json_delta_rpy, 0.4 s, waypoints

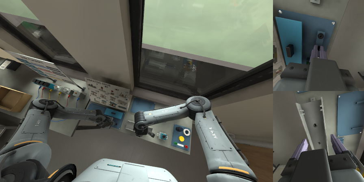R 205 -21 171, 0 1 -100, 99 -14 0, 82. L 212 253 30, 0 -1 -100, -99 15 0, 9. Base. Head 8 69. Camera 215 8 967, 36 5 -93, 14 -99 0

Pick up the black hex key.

{"right": {"position": {"x": 42.9, "y": -73.0, "z": 22.3}, "rotation": {"roll": -0.2, "pitch": -0.3, "yaw": -0.3}}, "left": {"position": {"x": 0.2, "y": -0.8, "z": 0.3}, "rotation": {"roll": 0.6, "pitch": 0.2, "yaw": 0.4}, "grip": 0.00}, "base": {"forward": 0.3, "left": -0.3, "turn_left": 0.0}}
